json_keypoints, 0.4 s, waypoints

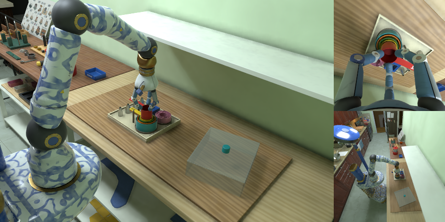R 478 12 999, 6 4 -100, 1 100 4, 31, tips 0 -23 146, 20 11 147, -22 12 146. Base. Camera -216 -694 1585, 65 55 -52, 68 -73 6
{"arm": {"points": [471.2, 7.3, 1119.1, 477.7, -13.5, 998.4, 478.2, 37.7, 1000.5], "thumb": [0.0, -22.7, 146.2], "index": [20.4, 11.3, 147.0], "middle": [-21.8, 11.8, 146.4]}, "base": [0.0, 0.0, 0.000]}

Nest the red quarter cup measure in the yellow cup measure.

{"arm": {"points": [471.1, 6.8, 1116.7, 476.9, -7.1, 996.2, 477.3, 29.6, 997.6], "thumb": [0.0, -14.9, 143.3], "index": [8.5, 4.9, 141.8], "middle": [-10.4, 5.8, 141.8]}}
